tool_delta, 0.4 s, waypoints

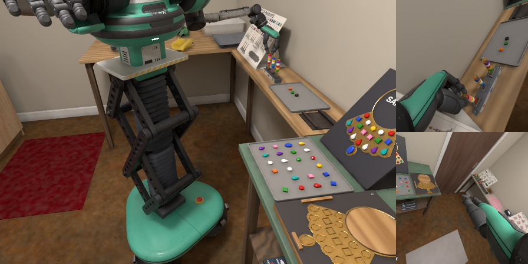R -226 71 418, 0 100 0, 70 0 -72, 30, tips 55 104 74, 27 143 97, 5 153 102, -18 145 97, -40 123 85. L 368 416 1388, 0 100 0, -92 0 38, 4, tips 15 -36 124, 21 -58 126, 4 -52 124, -12 -51 122, -27 -52 109. Base. Camera 1334, -2 55 84, 100 4 0

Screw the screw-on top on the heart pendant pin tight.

R500500500500500500499i500500500m500500499r500500500l500500500 L500499500500500539496t501486495i499514495m501503499r500502500l500501500 B500500500
